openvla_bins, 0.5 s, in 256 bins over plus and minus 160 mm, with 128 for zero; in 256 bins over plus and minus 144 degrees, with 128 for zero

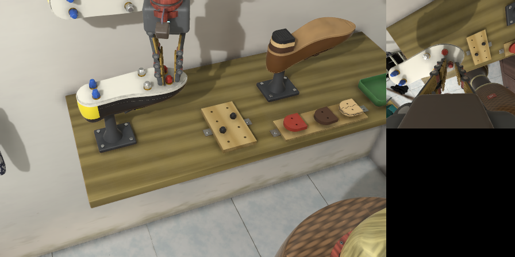R -55 -127 938, -2 68 73, 100 2 0, 23. Camera 787, 1 -69 -72

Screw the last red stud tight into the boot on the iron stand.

128 128 128 128 117 117 43
